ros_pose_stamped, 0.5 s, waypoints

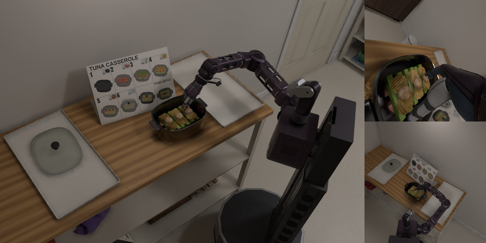R 547 -75 135, 29 -6 -96, 19 98 -1, 81, tips 12 -10 103, 20 88 105, 5 90 106, -8 33 56, -18 33 50. Base. Camera 209 1154 1398, 19 -64 -74, -93 -35 6
pose: {position: {x: 0.5471, y: -0.0747, z: 0.1353}, orientation: {x: 0.093, y: 0.985, z: -0.017, w: 0.147}}
gripper: {position: 0.0806}
thumb: {thumb_x: 0.0122, thumb_y: -0.0100, thumb_z: 0.1034}
index: {index_x: 0.0200, index_y: 0.0878, index_z: 0.1048}
middle: {middle_x: 0.0053, middle_y: 0.0895, middle_z: 0.1057}
ring: {ring_x: -0.0083, ring_y: 0.0334, ring_z: 0.0557}
little: {little_x: -0.0177, little_y: 0.0325, little_z: 0.0500}
base: {forward: 0.0000, left: 0.0000, turn_left: 0.000}

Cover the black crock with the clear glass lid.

pose: {position: {x: 0.5473, y: -0.0743, z: 0.1357}, orientation: {x: 0.093, y: 0.985, z: -0.017, w: 0.147}}
thumb: {thumb_x: 0.0122, thumb_y: -0.0102, thumb_z: 0.1035}
index: {index_x: 0.0196, index_y: 0.0886, index_z: 0.1044}
middle: {middle_x: 0.0054, middle_y: 0.0900, middle_z: 0.1057}
ring: {ring_x: -0.0084, ring_y: 0.0338, ring_z: 0.0549}
little: {little_x: -0.0175, little_y: 0.0325, little_z: 0.0501}
base: {forward: 0.0466, left: 0.0650, turn_left: 0.035}
